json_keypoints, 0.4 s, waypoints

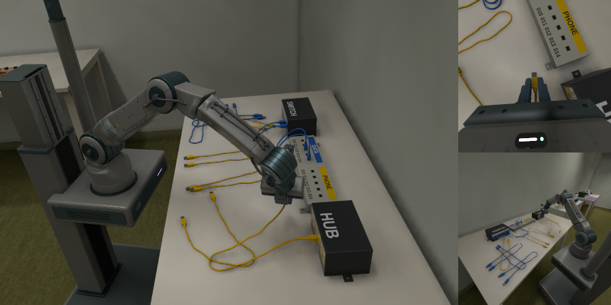R 668 -104 82, 2 49 -87, 100 -6 0, 13. Base. Camera 755 -984 816, -22 81 -54, 97 21 -8
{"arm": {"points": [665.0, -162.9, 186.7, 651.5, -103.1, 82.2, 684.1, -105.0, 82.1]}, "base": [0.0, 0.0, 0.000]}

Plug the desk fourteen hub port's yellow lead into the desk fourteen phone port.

{"arm": {"points": [701.3, -112.1, 225.7, 682.4, -91.2, 108.7, 701.0, -83.9, 108.7]}}
